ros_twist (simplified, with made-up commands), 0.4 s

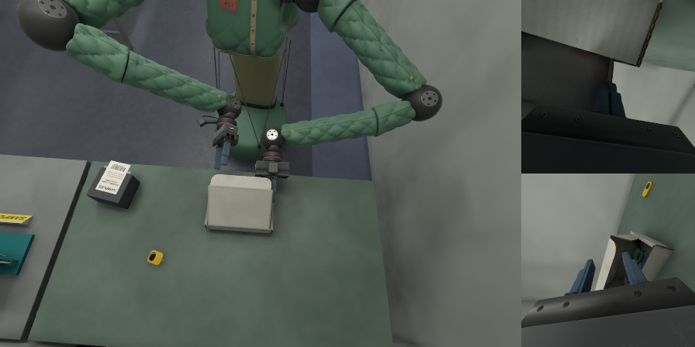R 711 64 153, 99 11 -12, -5 -49 -87, 50. L 776 247 103, 97 16 -20, -18 98 -5, 2. Base. Camera 1051 251 922, -40 -6 -92, -21 98 2

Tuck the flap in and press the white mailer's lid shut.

right_twist: {linear: {x: 0.020, y: 0.041, z: 0.018}, angular: {x: -1.50, y: -0.22, z: 0.19}}
right_gripper: {position: 0.050}
left_twist: {linear: {x: 0.000, y: 0.000, z: 0.000}, angular: {x: 0.00, y: 0.00, z: 0.00}}
left_gripper: {position: 0.000}
cmd_vel: {linear: {x: 0.000, y: 0.000}, angular: {z: 0.000}}
